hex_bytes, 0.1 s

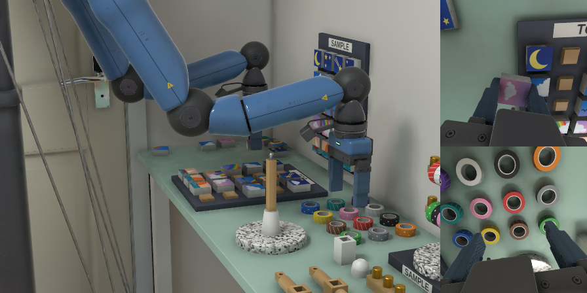R 254 491 1424, 0 100 0, 32 0 -95, 94. L 83 490 1834, 1 100 0, 6 0 -100, 41. Base. Camera 568, 0 26 96, 100 1 0

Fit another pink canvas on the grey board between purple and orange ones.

8008008008008008000007518427FE7FC80D5A2AAD800800800
